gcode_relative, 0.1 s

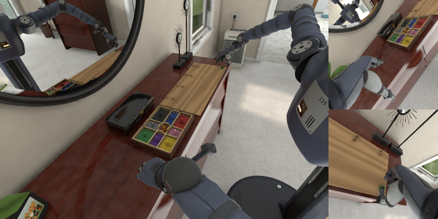R 306 -753 825, 1 1 -100, 86 -51 0, 18, tips 17 24 107, 17 70 108, 6 43 74, -10 40 66, -21 39 59. L 539 225 951, 0 0 -100, -77 64 0, 96, tips 15 12 123, 21 -106 124, 4 -106 125, -13 -107 122, -28 -104 102. Base. Camera 442 475 1461, 19 -73 -65, -98 -18 -9

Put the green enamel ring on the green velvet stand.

T1 G91 G1 X-2.0 Y-6.2 Z0.0 A0.0 B0.1 C-0.6 S18.3
